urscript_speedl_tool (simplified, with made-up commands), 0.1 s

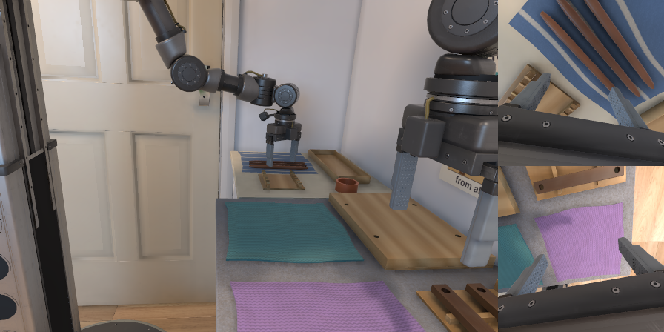R 208 155 318, 0 100 0, 15 0 -99, 110. L 121 295 1007, 0 100 0, 80 0 60, 91. Base. Camera 335, 2 30 95, 100 -5 0

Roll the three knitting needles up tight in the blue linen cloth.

right: speedl(in_tool([0.000, 0.000, 0.000, 0.00, 0.00, 0.00]), a=5)
right: rq_move(0)
left: speedl(in_tool([-0.034, -0.017, 0.000, 0.06, -0.04, 1.29]), a=5)
left: rq_move(4)
set_base([0.000, 0.000, 0.00])
